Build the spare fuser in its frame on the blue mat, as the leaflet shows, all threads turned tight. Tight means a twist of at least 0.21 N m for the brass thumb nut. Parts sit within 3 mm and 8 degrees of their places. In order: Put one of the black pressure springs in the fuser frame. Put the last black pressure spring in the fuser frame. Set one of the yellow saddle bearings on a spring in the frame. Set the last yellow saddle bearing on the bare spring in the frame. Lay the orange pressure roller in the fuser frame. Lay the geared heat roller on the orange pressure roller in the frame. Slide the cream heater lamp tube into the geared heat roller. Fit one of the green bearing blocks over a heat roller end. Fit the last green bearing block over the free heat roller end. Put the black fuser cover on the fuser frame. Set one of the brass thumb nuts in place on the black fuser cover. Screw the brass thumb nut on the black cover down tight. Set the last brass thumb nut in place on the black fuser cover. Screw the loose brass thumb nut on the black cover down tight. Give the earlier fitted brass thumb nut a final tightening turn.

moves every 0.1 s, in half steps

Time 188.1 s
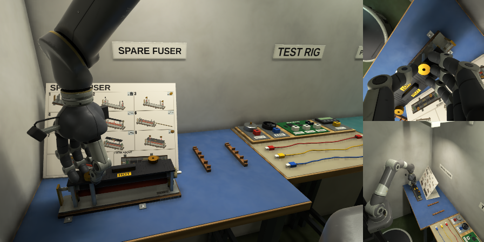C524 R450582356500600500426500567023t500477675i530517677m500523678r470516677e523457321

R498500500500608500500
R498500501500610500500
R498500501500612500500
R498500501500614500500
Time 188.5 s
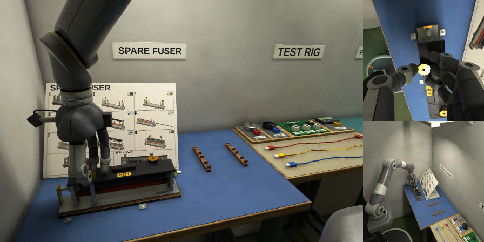C524 R449582356500600500502500600023t500477675i530517677m500523678r470516677e519457314

R498500501500614500500
R498500501500612500500
R500500502500612500500
R500500502500614500500
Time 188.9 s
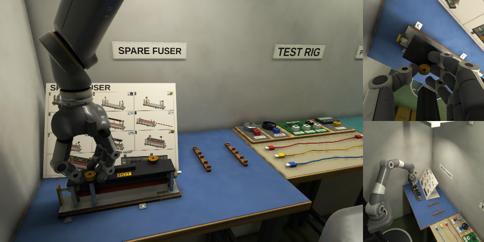C524 R449582356500600500578501563023t500477675i530517677m500524679r470516677e515458307

R500500502500614498500
R500500502500612498500
R500500502500612500500
R501500502500614500500
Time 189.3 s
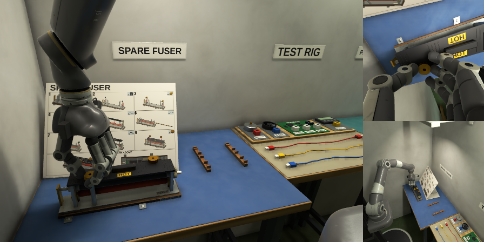C524 R449582356500600499598500481023t500478675i530517677m500524679r470516677e510461299

R501500502500586500500t500503499m500496499
R500498502502540500500t500499500m500499500
R502496500502484500500t500498500i500502500m500501500r500502500
R502494500500428500500t500497500i500503500m500502500r500503500
